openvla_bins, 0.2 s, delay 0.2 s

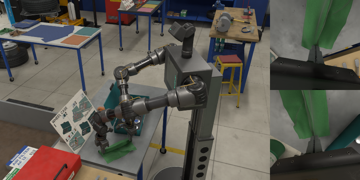R -34 347 1816, 2 84 54, -55 -44 70, 2. L -216 412 1724, 2 84 54, 56 44 -70, 3. Base. Camera 2168, -2 -84 -54

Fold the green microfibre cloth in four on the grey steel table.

131 137 125 128 128 128 0 132 136 127 128 128 128 7 128 128 128
